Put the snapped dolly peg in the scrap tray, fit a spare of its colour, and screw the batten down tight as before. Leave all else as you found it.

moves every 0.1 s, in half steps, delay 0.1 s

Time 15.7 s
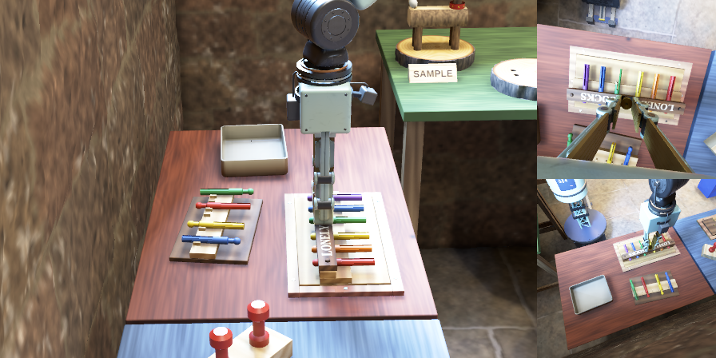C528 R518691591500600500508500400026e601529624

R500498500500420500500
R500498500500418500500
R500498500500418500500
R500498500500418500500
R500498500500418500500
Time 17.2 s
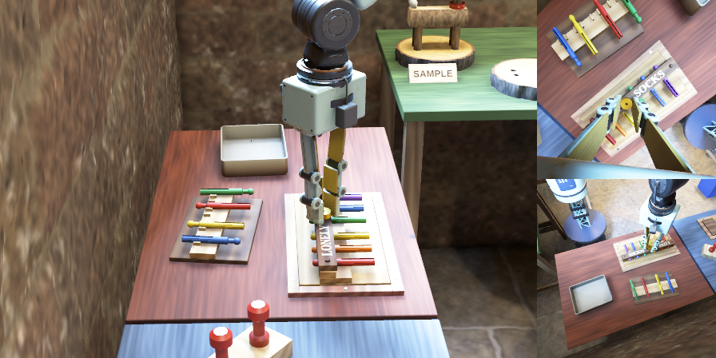C528 R518691591500600500563500578026e601529624

R500498500500418500500
R500498500500418500500
R500498500500418500500
R500498500500418500500
R500498500500438500500
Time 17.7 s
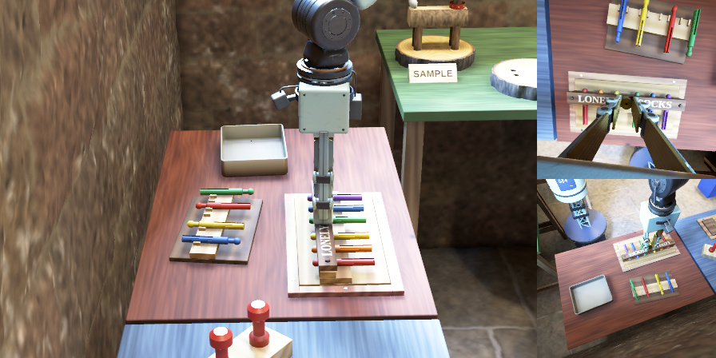C528 R518691591500600500491500600026e601529624

hold
R500498500500494500500
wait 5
R500496500
hold
hold
R500496500500502500510
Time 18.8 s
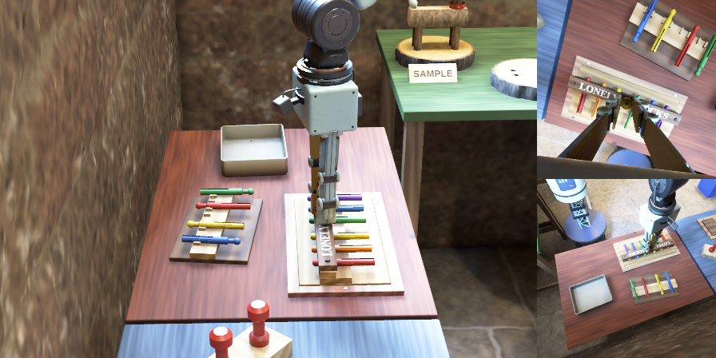C528 R518691591500600500479500598026e601529624

R500496500500510500509
R500496500500538500500
R500500500500566500500
R500502500500580500500
R500500500500582500500
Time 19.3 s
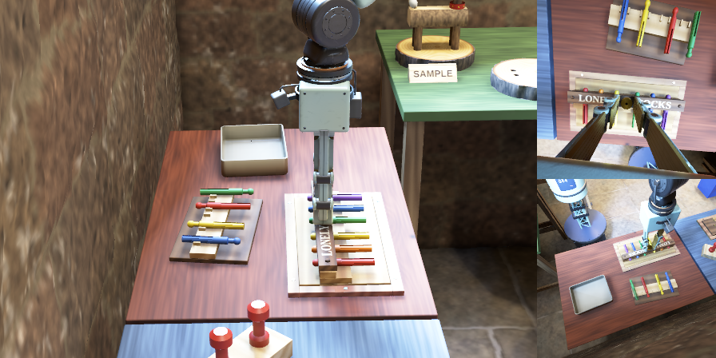C528 R518690591500600500513500599035e601529624

R500500500500582500500
R500500500500582500500
R500500500500582500500
R500500500500582500500
R500500500500582500500
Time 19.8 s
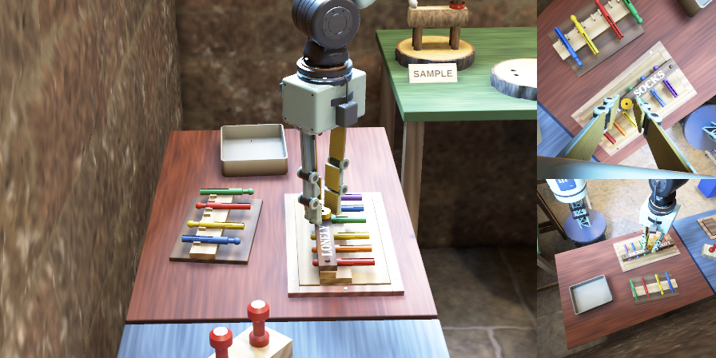C528 R518690591500600500578500562035e601529624

R500500500500582500500
R500500500500582500500
R500500500500582500500
R500500500500580500500
R500500500500582500500
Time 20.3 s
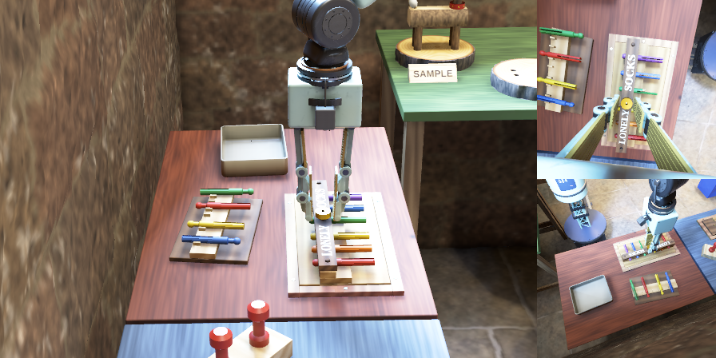C528 R518690591500600500599500490035e601529624

R500500500500582500500
R500500500500582500500
R500500500500582500500
R500500500500582500500
R500500500500582500500
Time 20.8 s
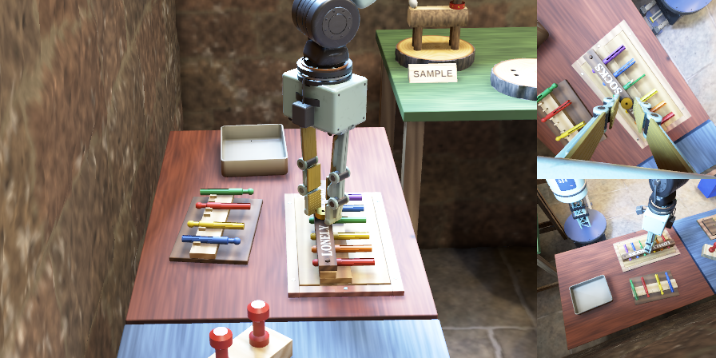C528 R518690591500600500564500423035e601529624

R500500500500582500500
R500500500500582500500
R500500500500582500500
R500500500500580500500
R500500500500582500500
